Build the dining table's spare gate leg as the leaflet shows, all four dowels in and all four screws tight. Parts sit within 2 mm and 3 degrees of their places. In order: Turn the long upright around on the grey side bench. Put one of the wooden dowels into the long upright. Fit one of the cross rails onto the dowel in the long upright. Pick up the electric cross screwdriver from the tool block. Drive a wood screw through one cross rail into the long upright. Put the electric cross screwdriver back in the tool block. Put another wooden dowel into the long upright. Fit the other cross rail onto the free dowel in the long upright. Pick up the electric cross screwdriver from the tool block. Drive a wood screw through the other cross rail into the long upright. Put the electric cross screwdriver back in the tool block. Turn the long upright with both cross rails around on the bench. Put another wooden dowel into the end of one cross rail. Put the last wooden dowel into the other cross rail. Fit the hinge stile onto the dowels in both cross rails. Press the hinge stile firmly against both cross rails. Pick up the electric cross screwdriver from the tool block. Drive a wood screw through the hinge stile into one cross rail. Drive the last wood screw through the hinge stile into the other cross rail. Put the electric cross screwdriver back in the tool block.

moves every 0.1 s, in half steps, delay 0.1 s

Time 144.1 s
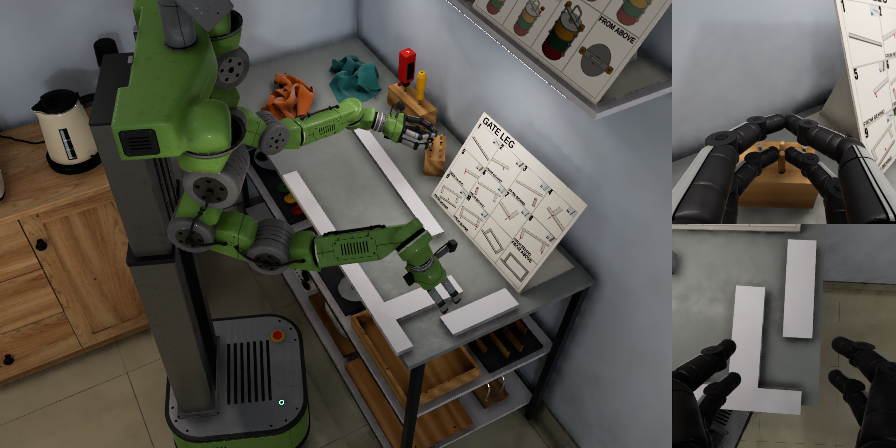C547 R555829504532593519552500414090t518447647i518553646m482553647r482447646e459786501 L566837657596526487487500401000t518506646i518494646m482489647r482508647e446802618

L470468503
L479478501
L490488501
L497496500
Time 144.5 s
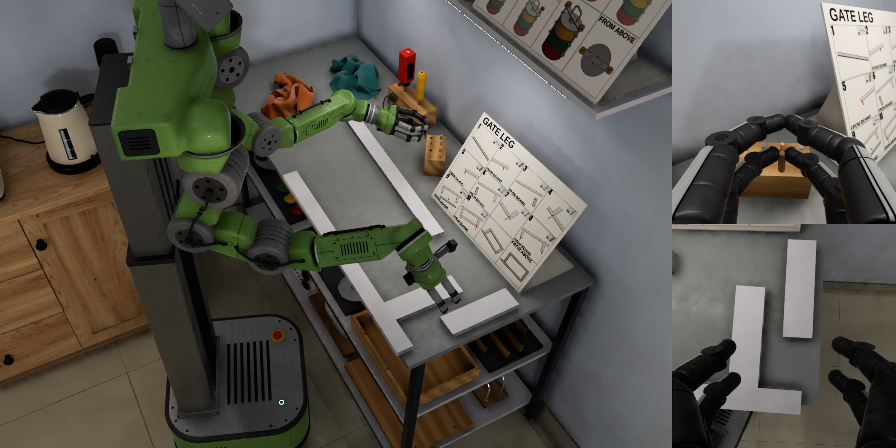C547 R555829504532593519552500414090t518447647i518553646m482553647r482447646e459786501 L561831657596526487487500401000t518506646i518494646m482489647r482508647e443802617

hold
hold
hold
hold
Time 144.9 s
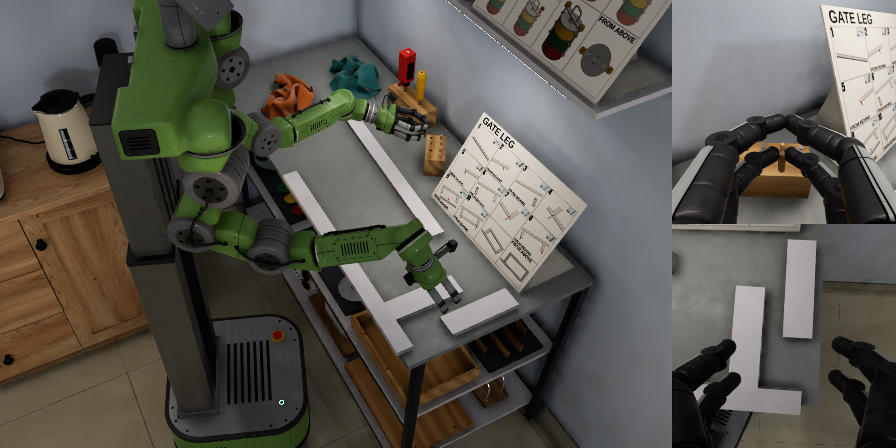C547 R555829504532593519552500414090t518447647i518553646m482553647r482447646e459786501 L561831658596526487487500401000t518506646i518494646m482489647r482508647e443802617

L496498498
hold
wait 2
B496501505
L499498499 B486502518
